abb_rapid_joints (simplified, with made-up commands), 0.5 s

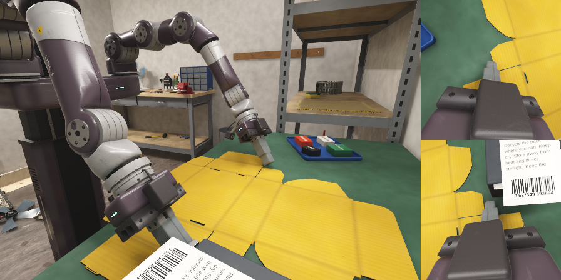R joints 14 67 15 72 -26 -17 17, 658 -306 881, 67 -3 -74, -5 -100 0, 0. L joints -2 79 -4 73 -73 -20 55, 677 91 881, 56 -35 -75, -46 -88 7, 0. Torso joints 803. Base. Camera 796 -506 1126, -43 85 -29, 90 44 -2
T_ROB_R: MoveAbsJ [13.8,66.6,15.2,72.1,-25.9,-17.3,16.9], v10, fine, tool0;
T_ROB_R: g_MoveTo 0.0;
T_ROB_L: MoveAbsJ [-2.1,78.9,-3.8,73.3,-73.2,-20.3,55.0], v10, fine, tool0;
T_ROB_L: g_MoveTo 0.0;
Set_torso [802.5];
Set_base [0.0,0.0,0.0];

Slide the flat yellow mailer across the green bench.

T_ROB_R: MoveAbsJ [13.8,68.2,15.1,70.6,-25.8,-17.3,16.7], v20, fine, tool0;
T_ROB_R: g_MoveTo 0.3;
T_ROB_L: MoveAbsJ [-2.2,80.2,-3.7,72.1,-73.1,-20.3,55.0], v20, fine, tool0;
T_ROB_L: g_MoveTo 0.1;
Set_base [0.0,0.1,0.0];
